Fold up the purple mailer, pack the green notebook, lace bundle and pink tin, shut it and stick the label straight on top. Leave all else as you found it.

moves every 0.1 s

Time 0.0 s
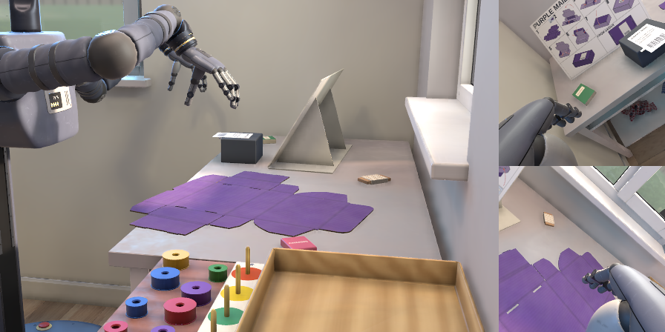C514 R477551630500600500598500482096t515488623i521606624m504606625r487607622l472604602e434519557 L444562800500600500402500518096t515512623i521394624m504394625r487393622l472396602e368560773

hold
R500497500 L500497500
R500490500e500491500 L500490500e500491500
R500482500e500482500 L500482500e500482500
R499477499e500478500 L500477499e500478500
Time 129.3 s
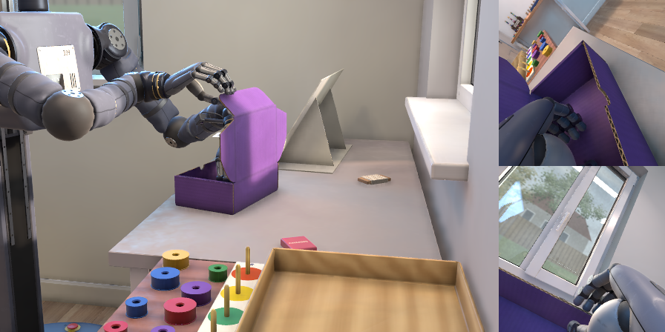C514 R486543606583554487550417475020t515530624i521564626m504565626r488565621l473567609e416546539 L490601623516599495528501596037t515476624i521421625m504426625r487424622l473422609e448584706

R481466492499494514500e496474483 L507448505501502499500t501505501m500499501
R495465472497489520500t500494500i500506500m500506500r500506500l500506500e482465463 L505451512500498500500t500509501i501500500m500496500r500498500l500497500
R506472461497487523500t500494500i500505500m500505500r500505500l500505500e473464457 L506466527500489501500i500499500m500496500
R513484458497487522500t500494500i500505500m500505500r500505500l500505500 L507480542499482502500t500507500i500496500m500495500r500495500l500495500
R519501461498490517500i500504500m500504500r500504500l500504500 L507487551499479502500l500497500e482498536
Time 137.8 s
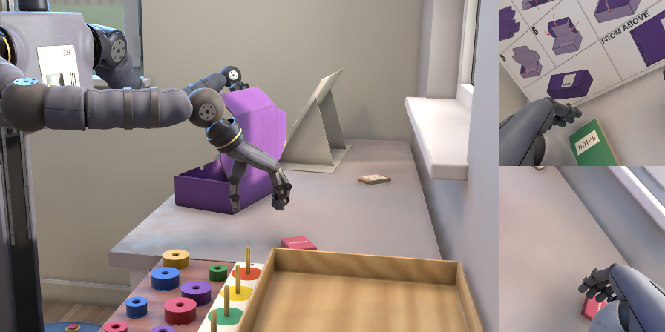C514 R505590544500600500596500530066t515506624i521587626m504587626r488588621l473589609e404539522 L510599770500600500400500503096t515512623i521394624m504394625r487393622l472396602e419577741

L500516500
L500515500
L500509500
hold
hold
Lt500497501i500504501m500504500r500504500l500503502
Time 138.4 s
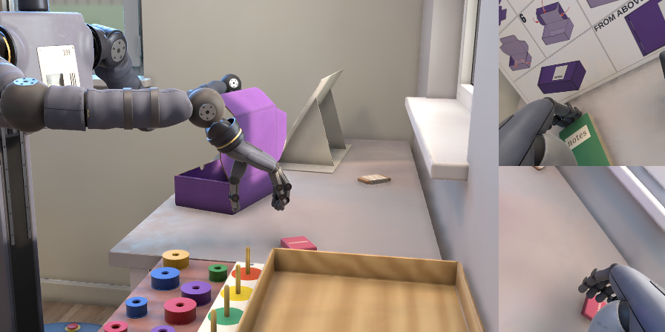C514 R505590544500600500596500530066t515506624i521587626m504587626r488588621l473589609e404539522 L510605770500600500400500503096t515512623i521394624m504394625r487393622l472396602e418578740

Lt500489501i500512501m500512500r500512500l501509505
Lt500489501i500512501
Lt500495500i500504500m500505500r500504500l500503502
Lt500496501m500499500r500499500l500502501
Lt500490502i500503501m501500500r500499500l500502501
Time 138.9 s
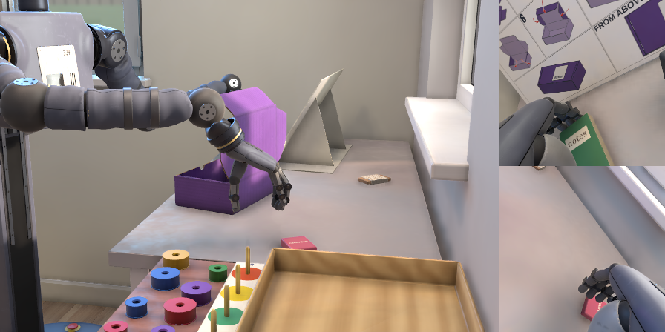C514 R505590544500600500596500530066t515506624i521587626m504587626r488588621l473589609e404539522 L510605770500600500400500503089t515507624i521402625m504402625r487402622l472404607e418578740

Lt500484503i499507501m501503500r500501500
Lt500484502i499508501m500504500
Li500510501m500506500l500501500
Lr500502500
hold
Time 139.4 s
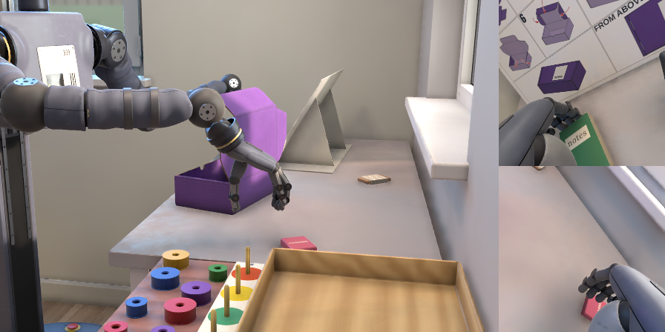C514 R505590544500600500596500530066t515506624i521587626m504587626r488588621l473589609e404539522 L510605770500600500400500503087t515504624i521403625m504402625r487402622l473407608e418578740

Lt499484502r500502500
L500500500
L500498500
L500486499
L500472496
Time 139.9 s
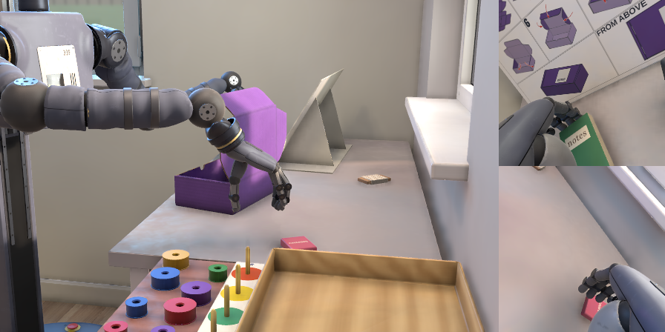C514 R505590544500600500596500530066t515506624i521587626m504587626r488588621l473589609e404539522 L510601770500600500400500503087t514505625i521403625m504402625r487402622l473407607e418578741

L499464484500503500500
L497462471500506500500
L497462462500508500500
L496465457500509501500
L495472452500508501500
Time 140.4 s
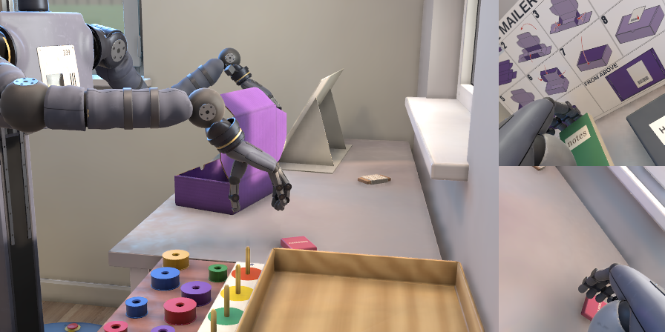C514 R505590544500600500596500530066t515506624i521587626m504587626r488588621l473589609e404539522 L509581751500600501401499515087t514505625i521403625m504402625r487402622l473407607e420575743

L493479448499506500500
L492486445499504500500t501484502r501503500
L491491443499503500500
L491493443499504500500
L492493443499504501500
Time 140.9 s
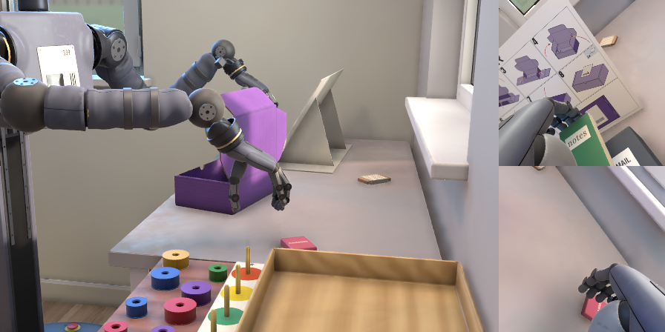C514 R505590544500600500596500530066t515506624i521587626m504587626r488588621l473589609e404539522 L504575720500600501403500523087t515505625i521403625m504402625r488402621l473407607e422578740

L492493443500503501500
L492492443500503500500e516501491
L491492443499504500500e518496495
L491493443499504500500e520486504
L491495443499503500500e524486501
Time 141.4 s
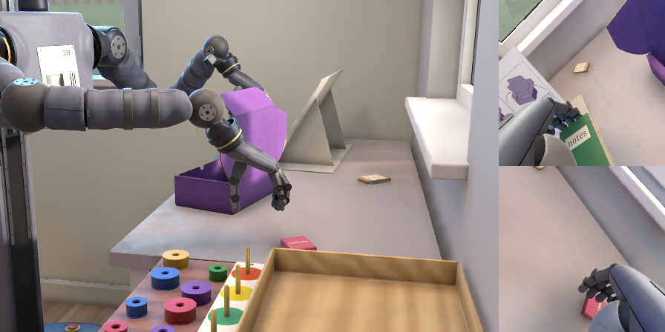C514 R505590544500600500596500530066t515506624i521587626m504587626r488588621l473589609e404539522 L499571689500600501404499529087t515505625i521403625m504402625r488402621l473407607e431575738

L491498444499503500500e527492490
L490504444499504500500e526500482
L490509444499505500500e524505475
L490512444499505500500e521510469
L489514445499505500500e518512465
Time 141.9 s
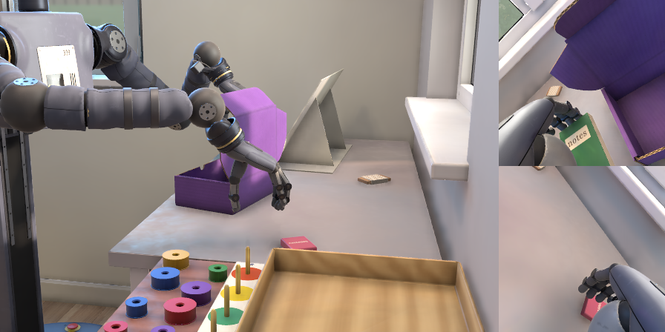C514 R505590544500600500596500530066t515506624i521587626m504587626r488588621l473589609e404539522 L494575658500600501407500537087t515505625i521403625m504402625r488402621l473407607e445575727

L488515445500505500500e515514462
L489515445500505500500
L489515445499505500500
L490514449499505500500t499485502r500503501
L494508469
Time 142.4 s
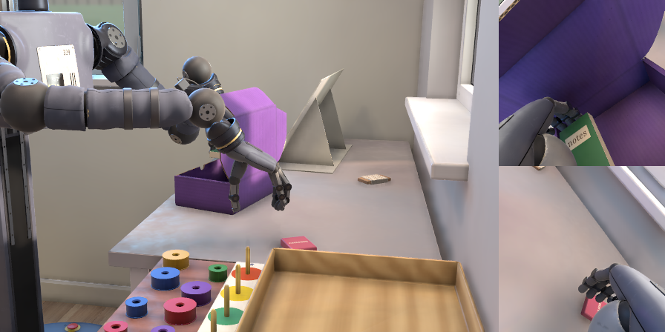C514 R505590544500600500596500530066t515506624i521587626m504587626r488588621l473589609e404539522 L488583629500600501411499545087t515505625i521403625m504402625r488402622l473407607e452582705

L497503490
L499500500
hold
hold
hold
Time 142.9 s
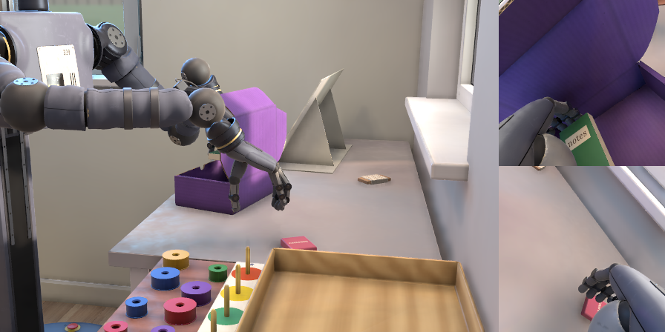C514 R505590544500600500596500530066t515506624i521587626m504587626r488588621l473589609e404539522 L488583628500600500411500545087t515505624i521403625m504403625r488402622l473407607e452582703

L505513498
L510527497
L508533497
L504532498r500502500
L501527500
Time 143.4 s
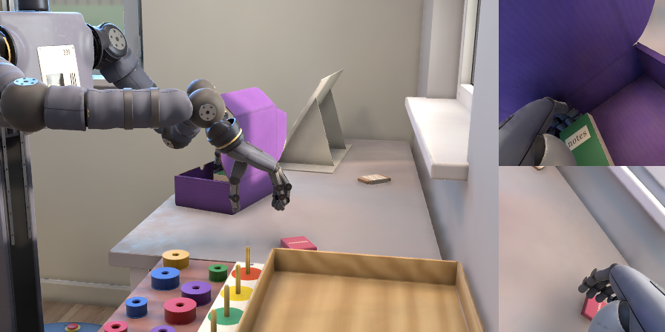C514 R505590544500600500596500530066t515506624i521587626m504587626r488588621l473589609e404539522 L491598627499600500411499545087t515505625i521403625m504403625r488402622l473407607e447585706

L500521501
L500516500
L500511500t500488501i500506501m500503500l500501501
L499506500t500496500i500502500m500501500r500501500l500500501
Lt500501500i500499500m500499500r500499500l500499500
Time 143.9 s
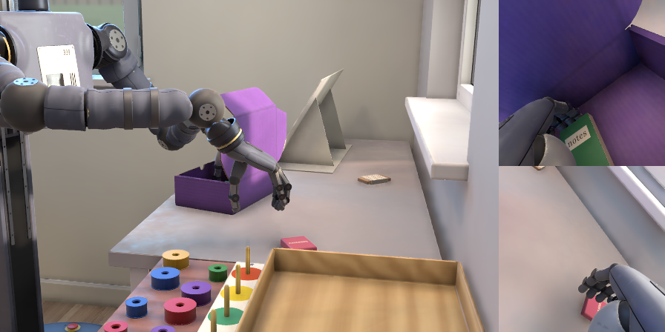C514 R505590544500600500596500530066t515506624i521587626m504587626r488588621l473589609e404539522 L491605627500600500411500545088t515506624i521403625m504402625r488402622l473407608e443587708

Lt500502500i500498500m500498500r500498500l500498499
Lt500503500i500497500m500496500r500496500l500496498
Lt500503499i500496500m500495500r500495500l500495498
Lt500504499i500494499m500494500r500494500l499490495
Ll499491496
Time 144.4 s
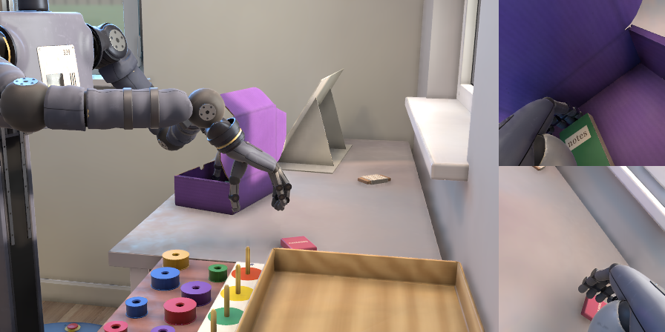C514 R505590544500600500596500530066t515506624i521587626m504587626r488588621l473589609e404539522 L491604627500600500411500545096t515511623i522396624m504395625r488395622l473401605e443587708

Ll499493496
hold
hold
Ll500500501
hold
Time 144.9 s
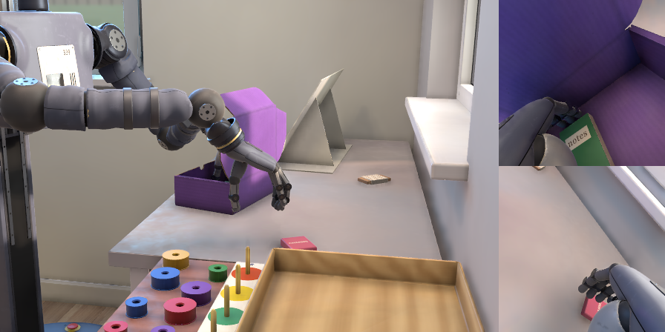C514 R505590544500600500596500530066t515506624i521587626m504587626r488588621l473589609e404539522 L491604627500600500411500545096t515512623i522395624m504394625r488394622l472395602e443587708

hold
hold
hold
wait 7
L500476500
L500453501
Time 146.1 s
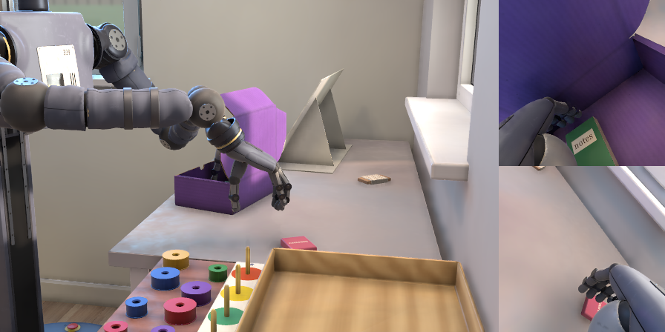C514 R505590544500600500596500530066t515506624i521587626m504587626r488588621l473589609e404539522 L491597627500600500411500545096t515512623i522395624m504394625r488394622l472398604e445586707

L499447504
L499454511499497500500t500499500
L506469528495490500500
L513485544491484499500i499501500m500501500
L516493552490481499500
